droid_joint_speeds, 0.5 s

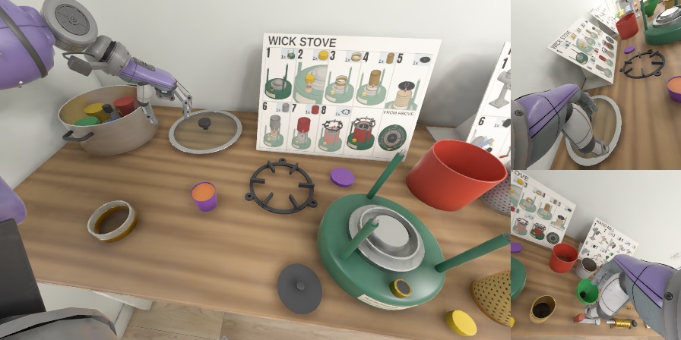R joints 137 80 -71 113 -90 90 -152, 453 -339 1153, 0 0 -100, 100 10 0, 40, tips 15 19 125, 24 74 125, 7 74 125, -10 40 66. L joints 93 101 -64 101 116 -58 -37, 416 461 986, 0 0 -100, -85 52 0, 62, tips 13 -8 124, 21 -85 125, 5 -85 125, -10 -44 56. Torso joints 392. Base. Head 33 48. Camera 165 43 1270, 56 36 -74, 54 -84 0

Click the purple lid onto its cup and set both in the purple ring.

[0.00, 0.00, 0.00, 0.00, 0.00, 0.00, 0.00, 0.59, 0.000, 0.000, 0.000, 0.000, 0.000, 0.000, 0.000, 0.000, 0.000, 0.000, 0.000, 0.000, -0.11, -0.42, 0.16, 0.39, -0.66, 0.08, 0.85, 0.35, 0.000, 0.000, 0.000, 0.000, 0.000, 0.000, 0.000, 0.000, 0.000, 0.000, 0.000, 0.000, 0.000, 0.000, 0.000, 0.000, 0.00, 0.00]
